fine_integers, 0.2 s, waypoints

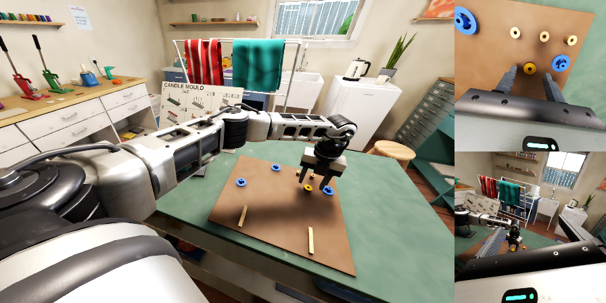R 394 -161 458, 74 67 -7, 63 -66 40, 110. L 561 72 53, 0 0 -100, 24 -97 0, 55. Base. Head 41 38. Camera 105 57 458, 60 52 -61, 66 -75 0
39357,-16131,45751,-18097,-11678,-19841,11000,56138,7191,5257,31168,3754,40,5465,0,0,0,7187,6556

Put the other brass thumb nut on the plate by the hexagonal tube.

39345,-16138,45731,-18099,-11679,-19840,11000,56138,7191,3757,31220,3873,61,5465,-3,4,2,7007,6573
